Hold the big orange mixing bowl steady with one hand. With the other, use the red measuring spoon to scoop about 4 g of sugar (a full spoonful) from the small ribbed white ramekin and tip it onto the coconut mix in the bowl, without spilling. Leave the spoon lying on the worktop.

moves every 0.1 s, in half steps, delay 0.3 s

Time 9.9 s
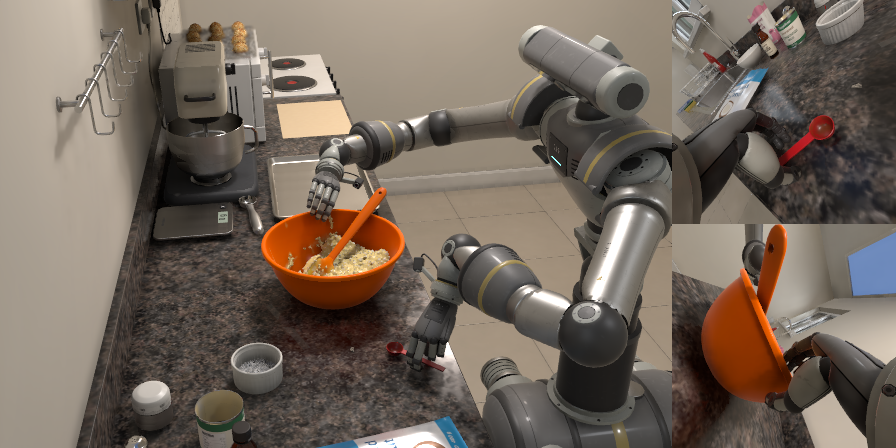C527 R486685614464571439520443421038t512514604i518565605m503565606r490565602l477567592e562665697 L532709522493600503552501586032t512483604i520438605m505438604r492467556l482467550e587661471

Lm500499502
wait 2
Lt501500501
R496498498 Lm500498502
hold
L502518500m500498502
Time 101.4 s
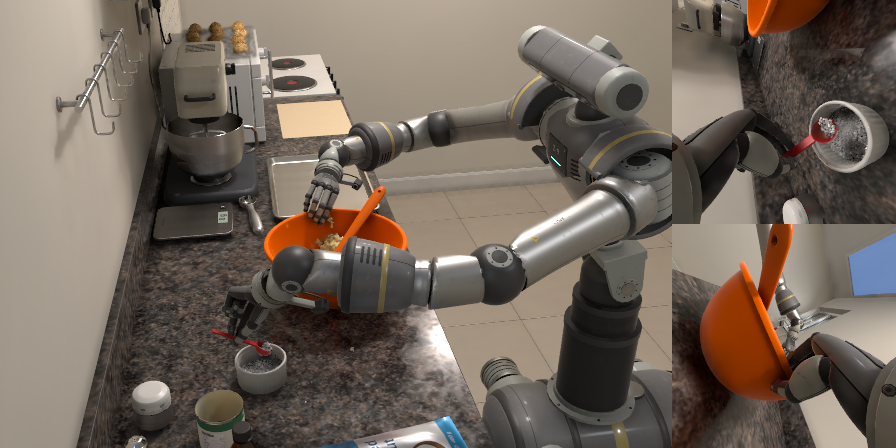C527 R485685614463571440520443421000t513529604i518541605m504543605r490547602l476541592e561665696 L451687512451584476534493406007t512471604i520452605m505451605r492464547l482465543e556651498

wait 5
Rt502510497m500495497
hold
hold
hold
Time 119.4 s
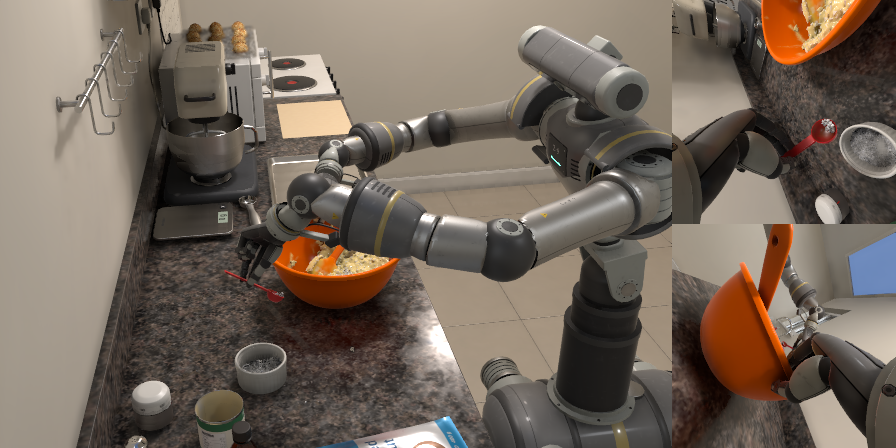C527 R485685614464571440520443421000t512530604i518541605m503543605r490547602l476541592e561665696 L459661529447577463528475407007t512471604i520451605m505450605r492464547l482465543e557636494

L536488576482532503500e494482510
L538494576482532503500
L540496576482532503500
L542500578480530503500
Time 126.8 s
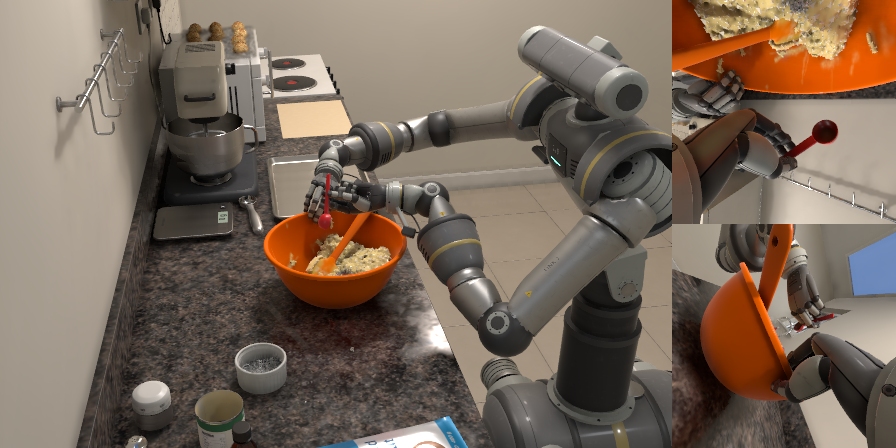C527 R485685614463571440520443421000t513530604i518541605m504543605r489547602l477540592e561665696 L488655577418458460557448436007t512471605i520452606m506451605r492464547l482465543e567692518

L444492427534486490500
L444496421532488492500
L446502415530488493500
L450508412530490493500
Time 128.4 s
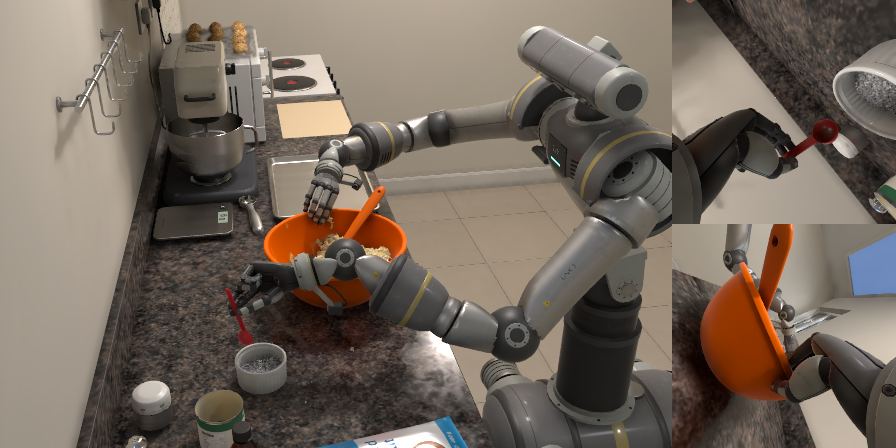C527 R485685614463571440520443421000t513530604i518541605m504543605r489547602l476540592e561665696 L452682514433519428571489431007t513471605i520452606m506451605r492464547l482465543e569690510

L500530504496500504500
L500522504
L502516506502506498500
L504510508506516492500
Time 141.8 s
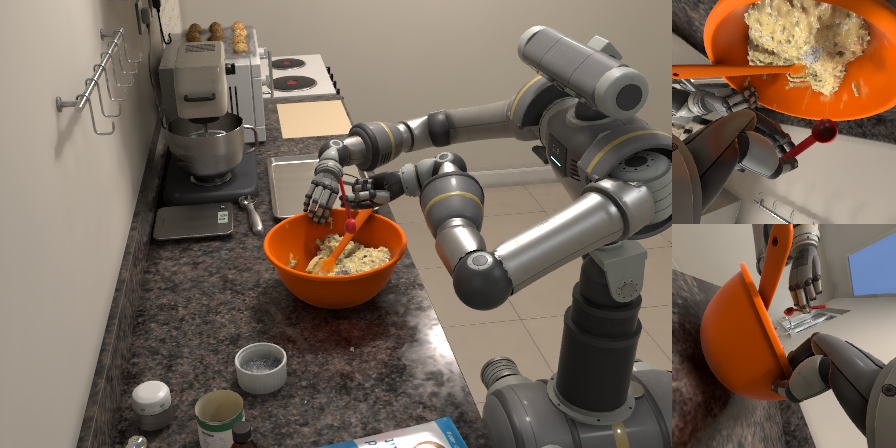C527 R485685614463571440520443421000t513530604i517541605m504543605r489547602l476539592e561665696 L501656576409494458536435433007t513472605i520452605m505451605r492464547l482465543e554658504

L504498466516492467500e507488480
L506498464518492467500
L506498464519494469500
L506500464516494467500
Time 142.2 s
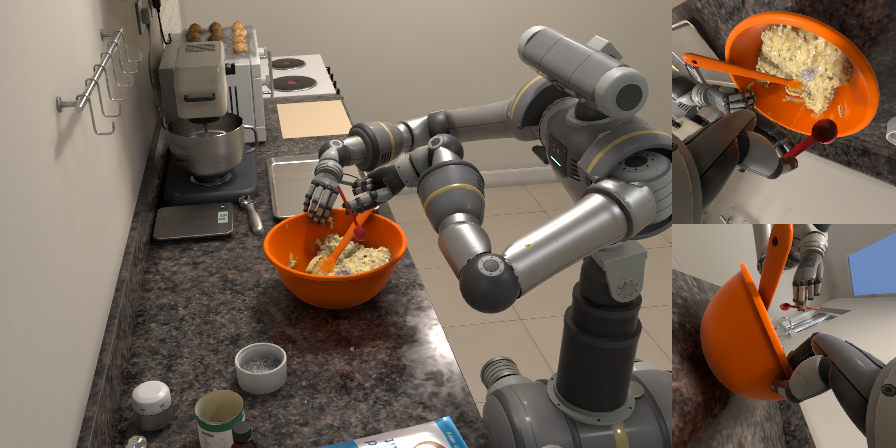C527 R485685614463571440520443421000t513530604i517541605m504543605r489547602l476539592e561665696 L502656568413522455523437426007t513472605i520452605m505451605r492464547l482465543e556656500

L506502464516494467500
L506504462516494467500t501487496
L508508460516494467500
L510510457516492467500
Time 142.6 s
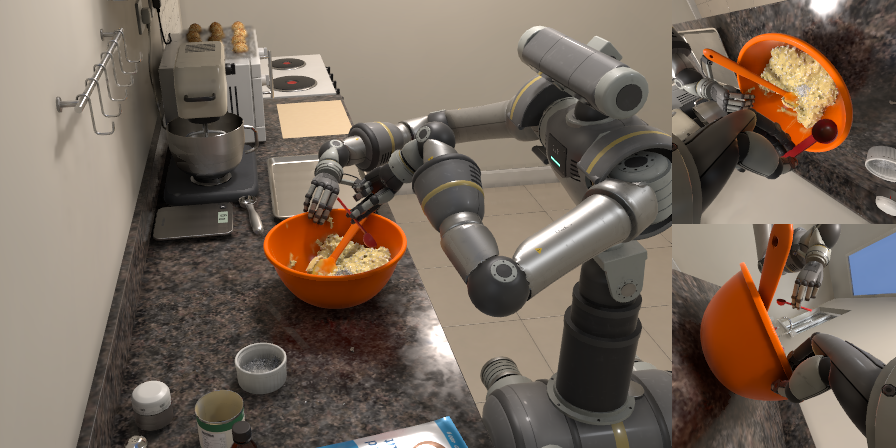C527 R485685614463571440520443421000t513530604i517541605m504543605r489547602l476539592e561665696 L504657559426551456510444418007t513472605i520452605m505451605r492464547l482465543e558656495

L512514457516492467500
L512518455516494467500
L514522453516494467500
L516524451516494467500
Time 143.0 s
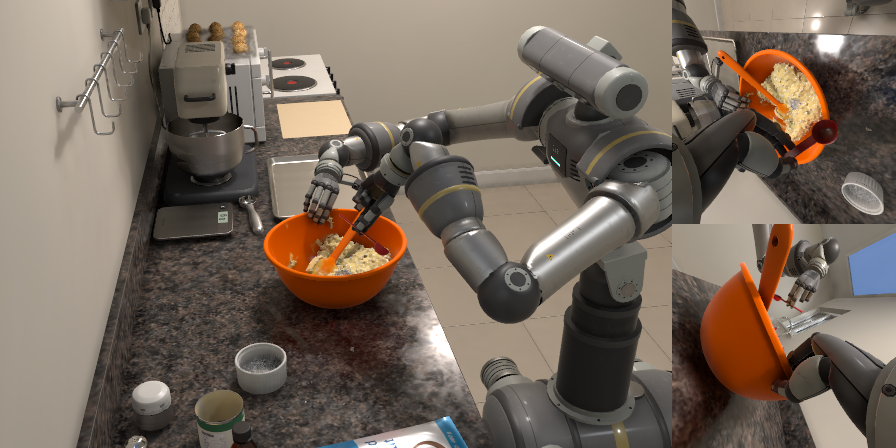C527 R485685614463571440520443421000t513530604i517541605m504543605r489547602l476539592e561665696 L507660550444573461502453412007t512471605i520452605m505451605r492464547l482465543e562657490

L516526451516494467500
L514526449516494467500
L514530451517494469500
L516536453516494467500e529504475
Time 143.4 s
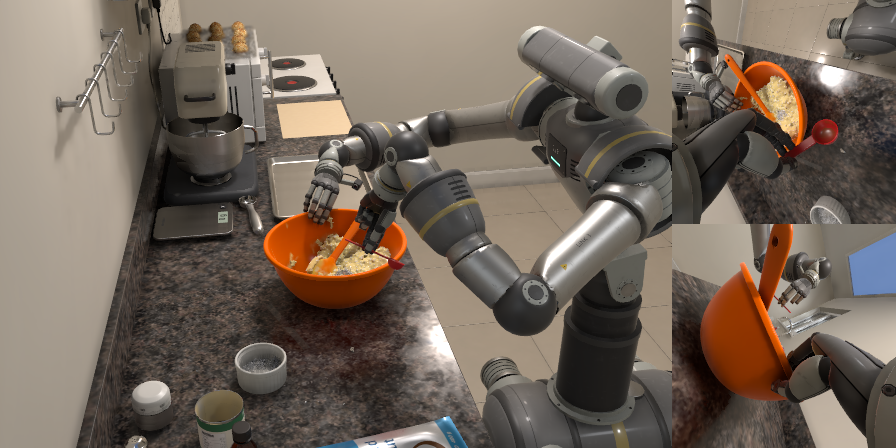C527 R485685614463571440520443421000t513530604i517541605m504543605r489547602l476539592e561665696 L511666540466589469495466406007t512471605i520452605m505451605r492464547l482465543e567659485

L516546453516494467500e531498472
L512558455517492469500e529510479
L510578463515494471500e526528491
L509594474513496475500e522536499
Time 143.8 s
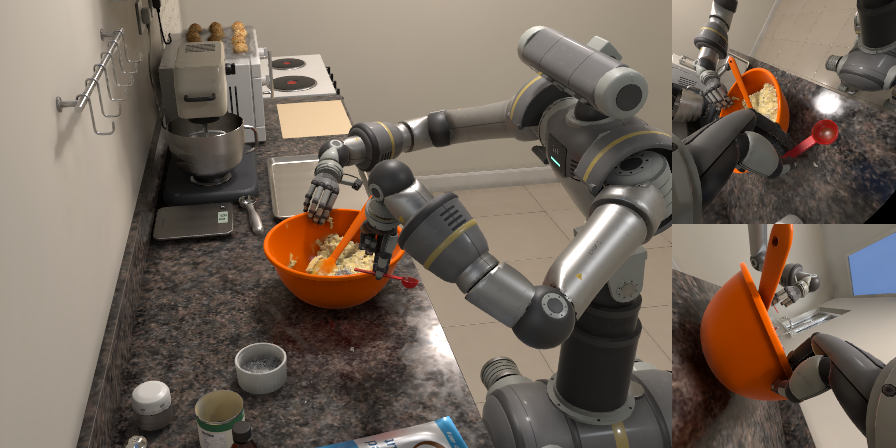C527 R485685614463571440520443421000t513530604i517541605m504543605r489547602l476539591e561665696 L515674529491598480493479402007t512471605i520452605m505451605r492464547l482465543e574660480

L505598484509496482500
L504592490505498488500
L502574494502500494500
L502556498
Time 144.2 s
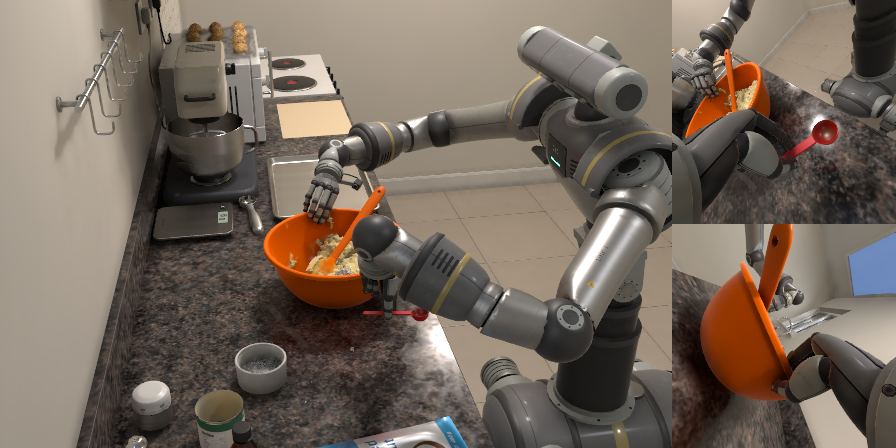C527 R485685614463571440520443421000t513530604i517541605m504543605r489547602l476539591e561665696 L517690524509599489494490401007t512471605i520452605m505451605r492464547l482465543e579667479

L500540500500500500500
L500526502
L500514502
L500508500
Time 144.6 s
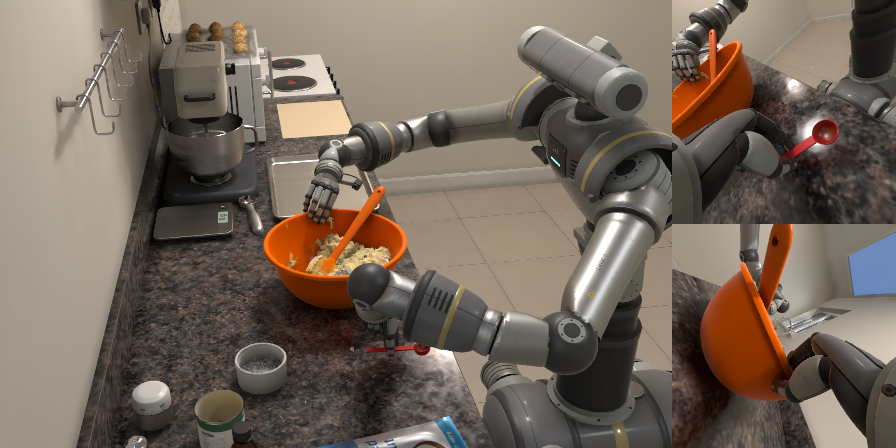C527 R485685614463571440520443421000t513530604i517541605m504543605r489547602l476539591e561665696 L518706523513599491494492401007t512471605i520452605m505451605r492464547l482465543e581672480

Ri500497499l500499500
hold
hold
hold
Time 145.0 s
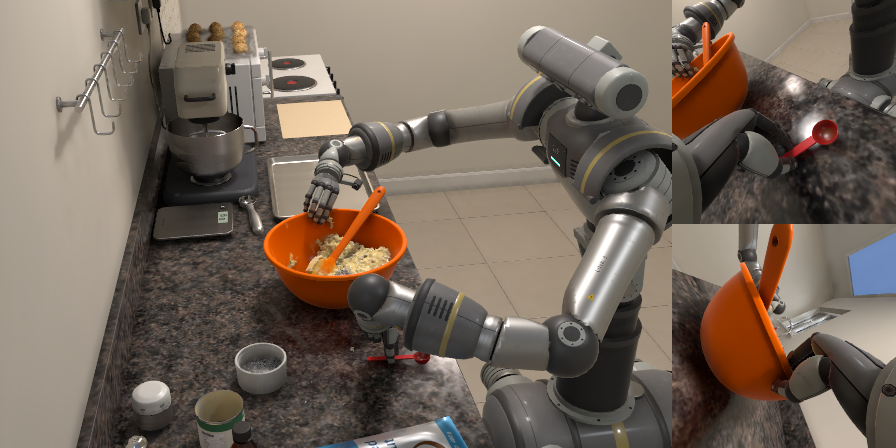C527 R485685614463571440520443421000t513530604i518541605m504543605r489547602l476539592e561665696 L518709523513599491494492401007t512471605i520452605m505451605r492464547l482465543e581673481

Lt503488496
hold
hold
hold
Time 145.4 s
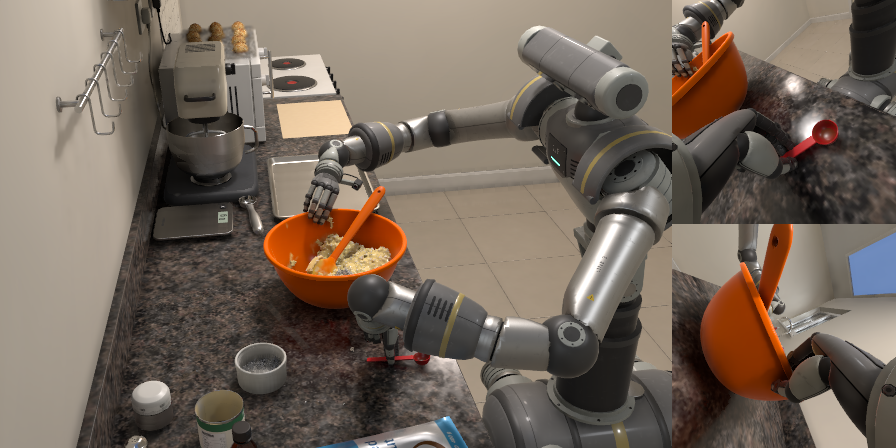C527 R485685614463571440520443421000t513530604i518541605m504544605r489547602l476539592e561665696 L518709523513599491494492401007t512471605i520452605m505451605r492464547l482465543e581673481

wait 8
Rt502509497 Lt501489497i499506498
Rt501504499i500499499m500498499r500499500 Lt501495499i499503499m500502499
Rt500499500i500501500m500501500r500501500l500501500 Lt500501500i500499500m500499500
hold
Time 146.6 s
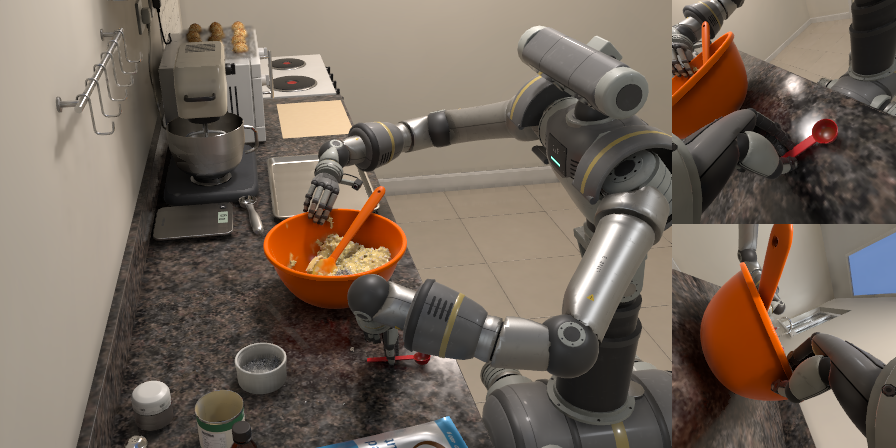C527 R485685614463571440520443421000t513530604i518541605m504544605r489547602l476539592e561665696 L518709523513599491494492401007t513472605i520452605m505451605r492464547l482465543e581673481

Rt500499500i500501500m500501500r500501500 Li500499500m500499500
Ri500501500m500501500r500501500l500501500 Lt500501500i500499500m500499500
Rt500498500i500502500m500502500r500502500l500502500 Lt500502500i500498500m500498500
Rt500495500i500507500m500506500r500505500l501506500 Lt500505500i500494500m500495500r500501501l500500501
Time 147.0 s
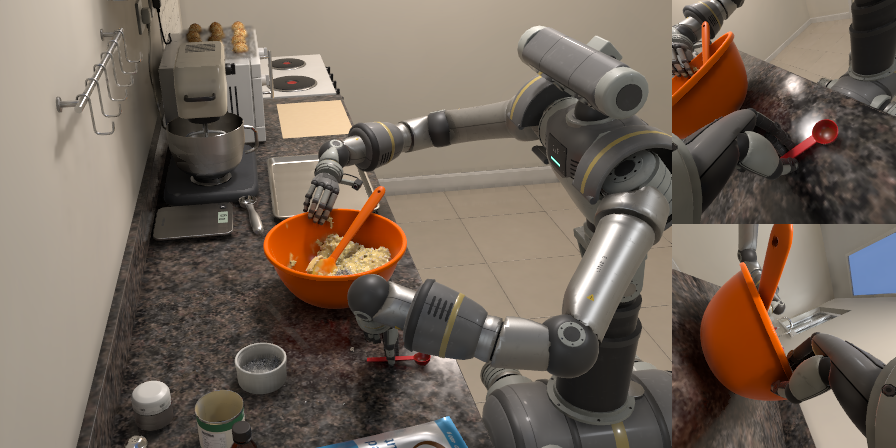C527 R485685614463571440520443421003t512528604i518542605m503545606r489549603l476540592e561665696 L518709523513599491494492401011t512474605i520451606m505450605r492464547l482465543e581673481

Rt500492500i500513501m500511500r500508500l502517500 Lt500508500i500491500m500491500l501502502
Rt500490500i500515501m500513500r500509500l501518500 Li500491500r500501504l500502504
Rt500489500i500514500m500512499r500509500l500517500 Lr500501503l500501503
Rt500488500i500512500m500511500r500510500l500513500 Lr500501506
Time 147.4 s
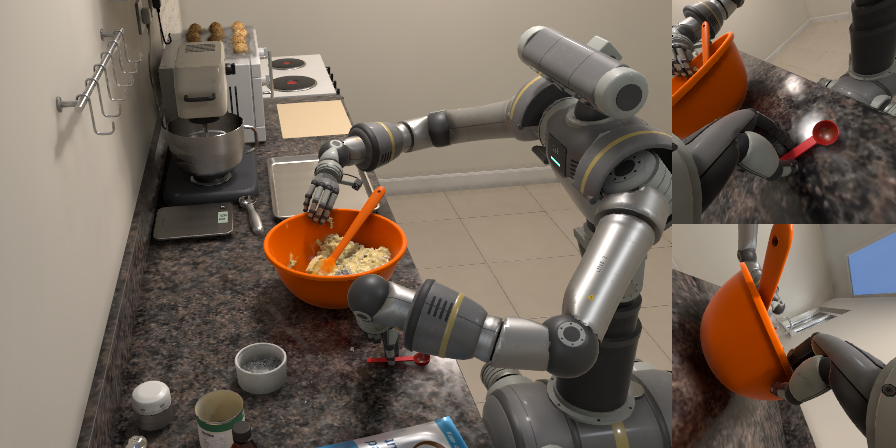C527 R485685614463571440520443421014t512524604i518549605m503551606r489554603l476547592e561666696 L518709523513599491494492401021t512478605i520445606m505444605r492465547l482466544e581673481

Ri500509500m500509500r500509500l500511500 Lr500501504l501500501
Lr500500504l501500501
Rt501499500 Ll500500501
Rt501501500 Ll500500501
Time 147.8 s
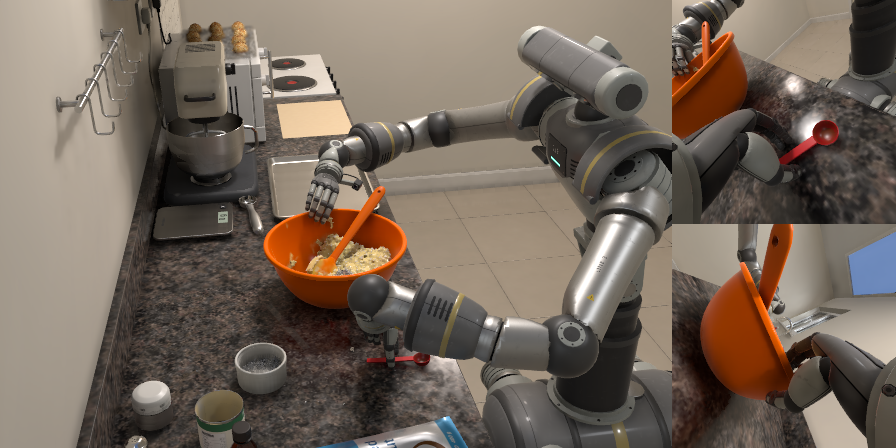C527 R485685614464571440520443421043t512510604i518566605m503566605r489566603l477567592e561666696 L518708523513599491494492401030t512482605i520439606m505440605r492466553l482467547e581673481

Ll500500501
Rt500501500 Ll500500501
Lm500499501l500500501
Ll500500502
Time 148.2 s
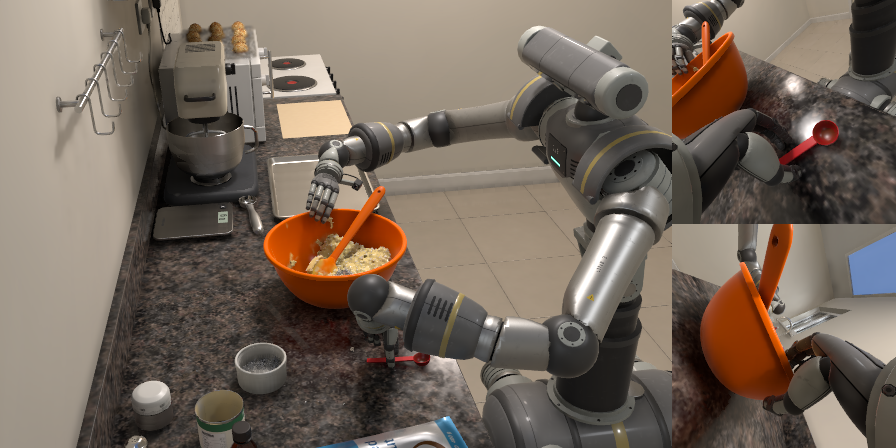C527 R485685614464571440520443421046t513510604i518568605m503568605r489568603l477570592e561666696 L518708523513599491494492401030t512482605i520439606m505440605r492466555l482467548e581673481

hold
hold
hold
R500498500 L500498500m500498500
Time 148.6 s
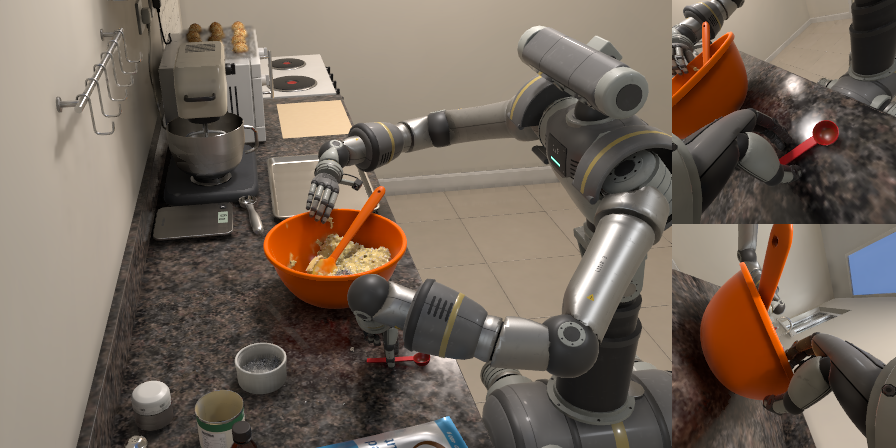C527 R485685614464571440520443421045t513510604i518568605m503568605r489568603l477570592e561666696 L518708523513599491494492401030t512482605i520439606m505440605r492466555l482467550e581673481

R500494502 L500494500502500502500
R502482506 L500480500504500504500
R506468510 L502462498504500508500m500501500
R509450518 L502444498509500516500m500501500
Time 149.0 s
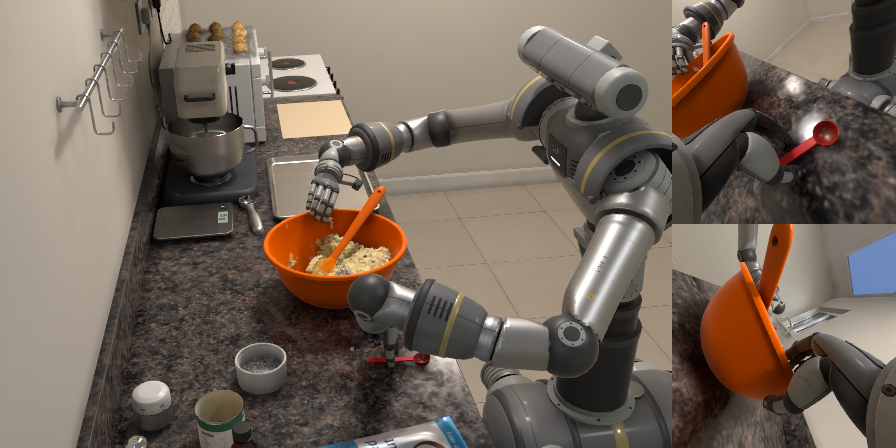C527 R485685614464571440520443421045t513510604i518568605m503568605r489568603l477570592e561665697 L518708523512599492494492400031t512482605i520439606m505439605r492466555l482467550e581673480

R509432526 L504432498515500521500
R504426538 L504430498517500525500
R495432552 L504436496519500529500
R489442561 L504444498519500529500e537488474
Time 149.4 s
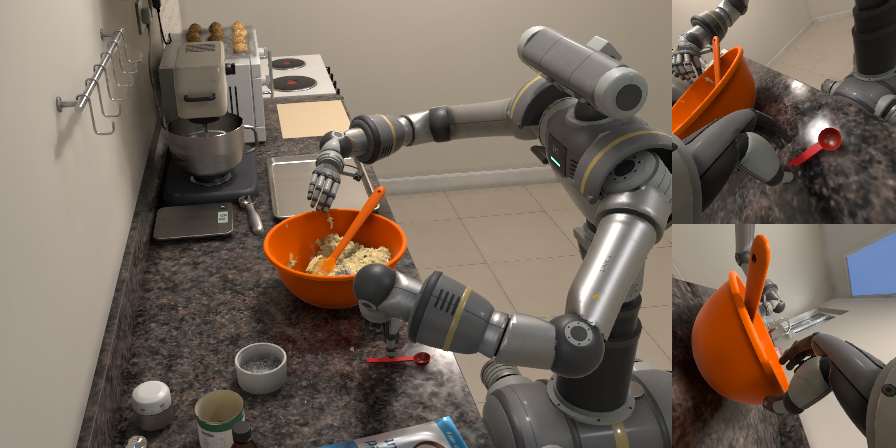C527 R487676617463571440520443421045t513510604i518568605m503568605r489568603l477570592e563660700 L518698523504600497494497400030t512482605i520439606m505439605r492466555l482467550e584670477

R485448565 L504446498519500529500
R487460553 L504446498519500527500
R492474534 L504450498519500527500
R495486518 L502462496515500521500
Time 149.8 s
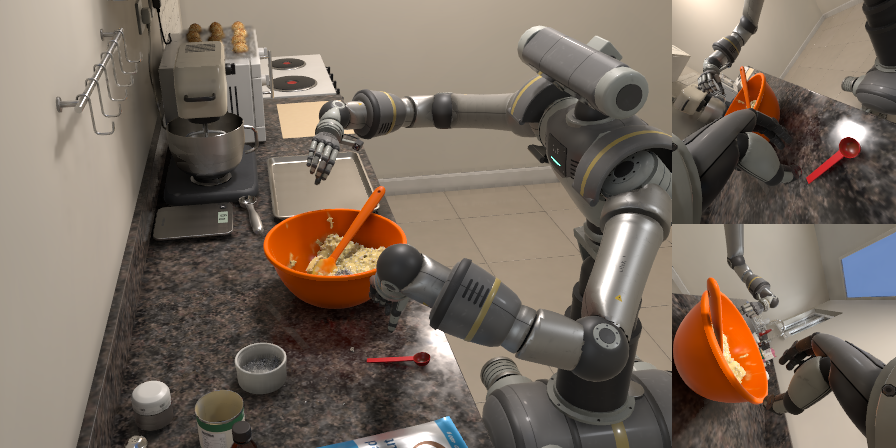C527 R486662628463571440520443421045t513510604i518568605m503568605r489568603l477570592e565654703 L518685523482598511493510401030t512482605i520439606m505439605r492466555l482467550e592668471

L502476498509500514500
R498500500 L500486500504500508500
hold
hold
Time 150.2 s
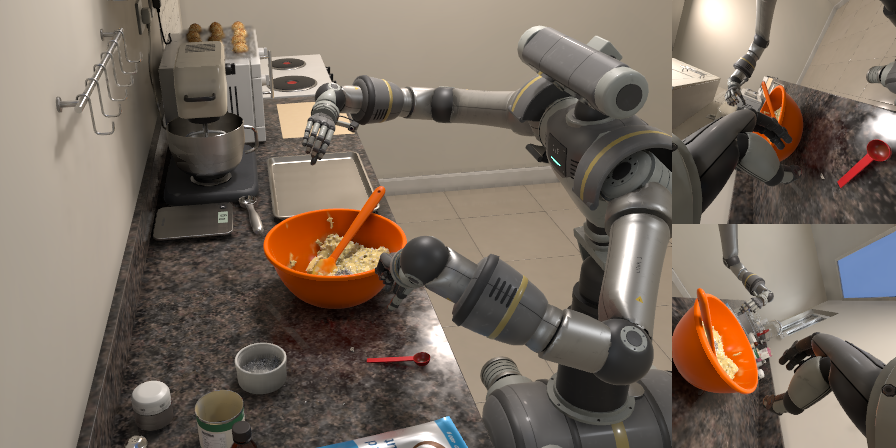C527 R484657635464571439520443421045t513510604i518568605m503568605r489568603l477570592e565652704 L518674522464591523491521403030t512482605i520439606m505439605r492466555l482467550e597668469

hold
hold
hold
hold
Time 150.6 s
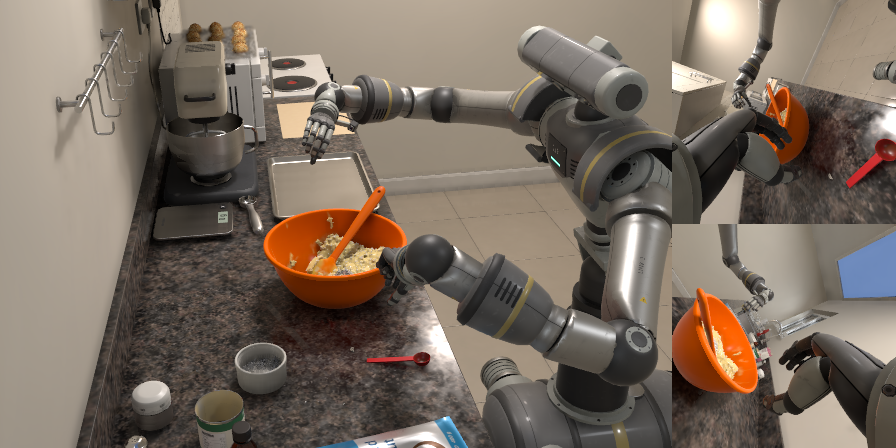C527 R484657635464571440520443421045t513510604i518568605m503568605r489568603l477570592e565652704 L518673523463590524490522403030t512482605i520439606m505439605r492466555l482467550e598668469

R502502502
hold
R500500500
hold
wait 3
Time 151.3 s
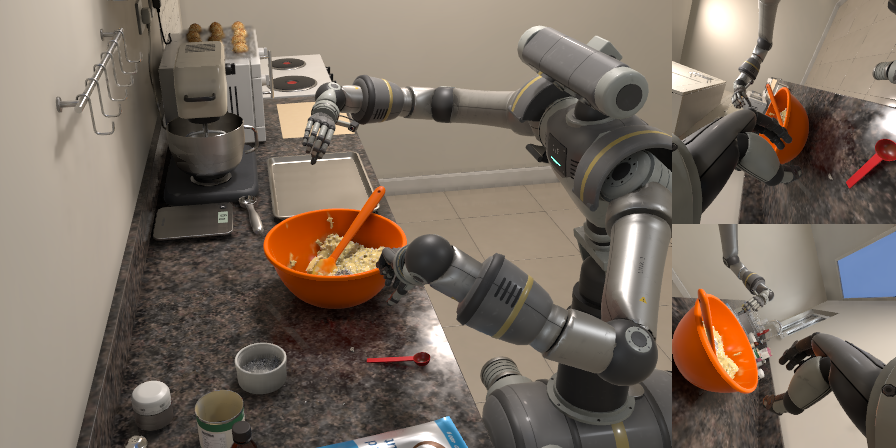C527 R484657635464571440520443421045t513510604i518568605m503568605r489568603l477570592e565652704 L518673523463590524490522403030t512482605i520439606m505439605r492466555l482467550e598668469

hold
hold
hold
hold
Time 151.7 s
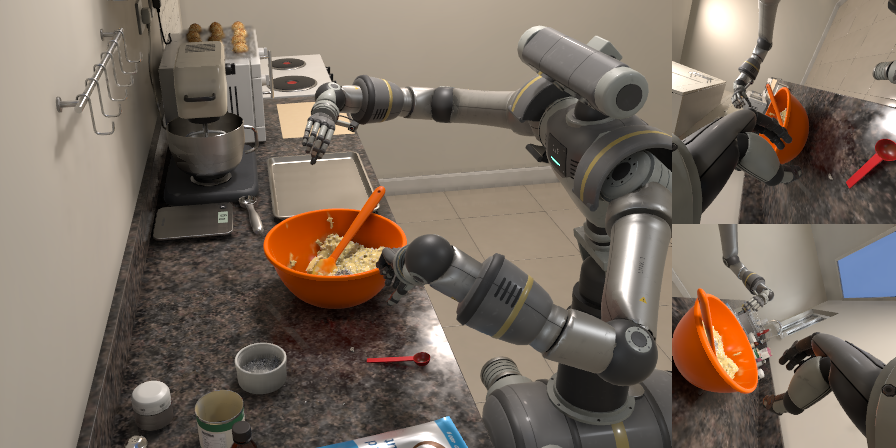C527 R484657635464571440520443421045t513510604i518568605m503568605r489568603l477570592e565652704 L518673523463590524490522403030t512482605i520439606m505439605r492466555l482467550e598668469

hold
hold
hold
hold
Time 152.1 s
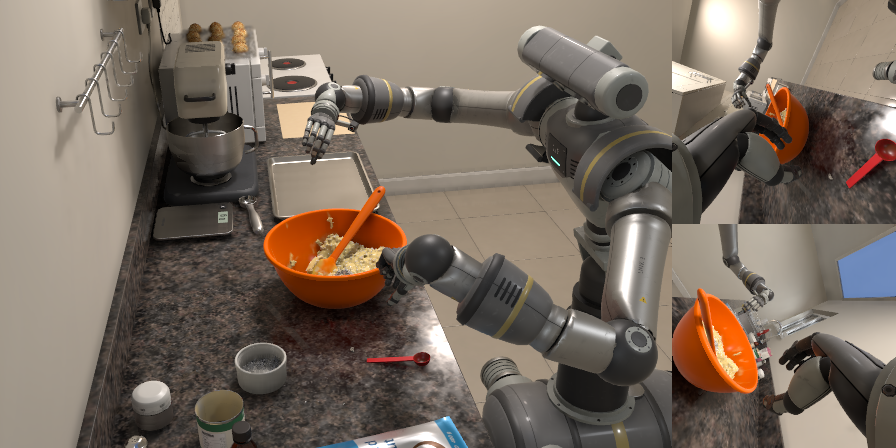C527 R484657635464571440520443421045t513510604i518568605m503568605r489568603l477570592e565652704 L518673523463590524490522403030t512482605i520439606m505439605r492466555l482467550e598668469

done
